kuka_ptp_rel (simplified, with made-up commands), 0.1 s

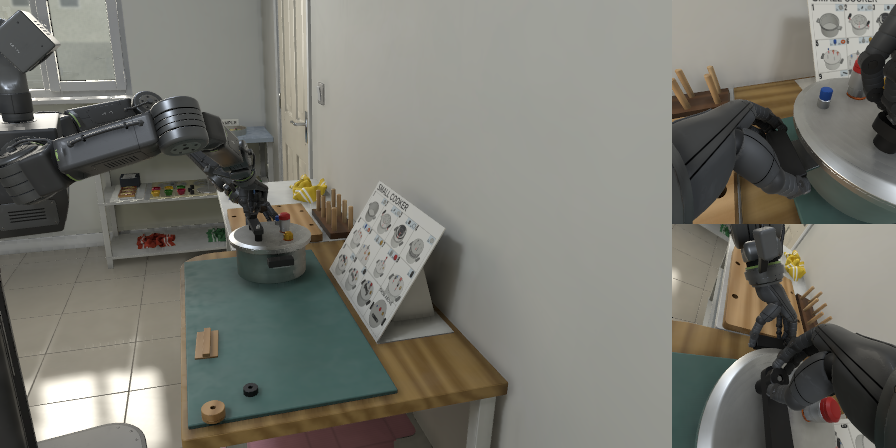R joints 111 24 -124 95 94 -30 24, 562 -15 166, 0 0 -100, 68 74 0, 18, tips 12 23 104, 20 52 105, 4 55 105, -9 36 47, -18 35 43. L joints 103 26 -141 83 63 7 99, 615 59 92, -10 -64 -77, -99 16 0, 60, tips 13 -3 104, 18 -76 105, 3 -76 105, -11 -76 102, -23 -77 91. Torso joints 707. Base. Camera 184 -1386 624, 40 86 -33, 91 -42 0

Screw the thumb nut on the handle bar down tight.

R: GRIP(2.6)
R: SET_thumb({thumb_x -2.5, thumb_y -7.5, thumb_z 4.2})
R: SET_index({index_x 0.3, index_y 3.9, index_z 1.6})
R: SET_middle({middle_x -0.7, middle_y 3.6, middle_z 2.0})
L: GRIP(45.4)
